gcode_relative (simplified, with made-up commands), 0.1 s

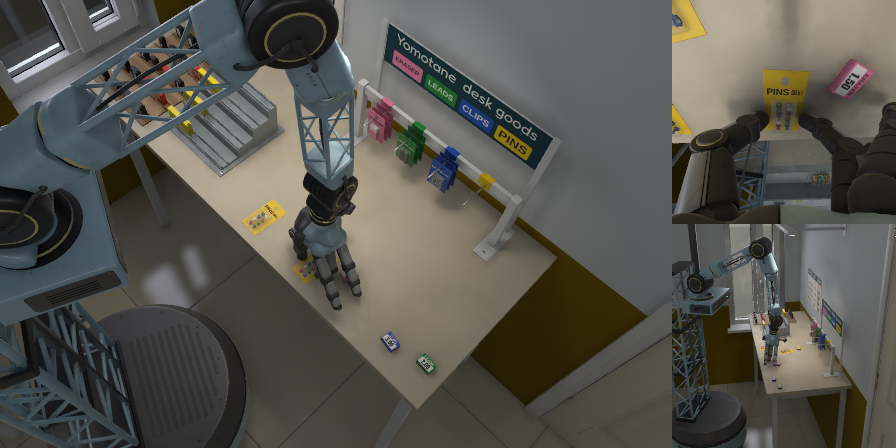R 529 -59 865, -17 -8 -98, 30 -95 2, 39, tips 0 -32 175, 30 124 157, 0 30 178, -30 124 157. Base. Camera 303 -620 2087, 23 45 -86, 92 -39 4

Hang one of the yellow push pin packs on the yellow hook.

G91 G1 X-0.4 Y0.5 Z1.9 A0.0 B0.0 C0.0 S37.8
M100 (thumb) 0.0 1.6 0.2
M100 (middle) 0.0 -2.1 0.1
